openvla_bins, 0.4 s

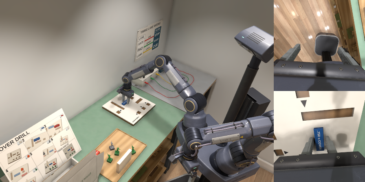R -88 82 1882, -9 80 60, -81 -41 42, 34. L 202 365 1077, -9 80 60, -42 -58 70, 110. Base. Camera 1236, 10 -80 -60

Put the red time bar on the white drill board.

110 137 78 129 124 125 79 128 128 128 128 128 128 255 128 128 128
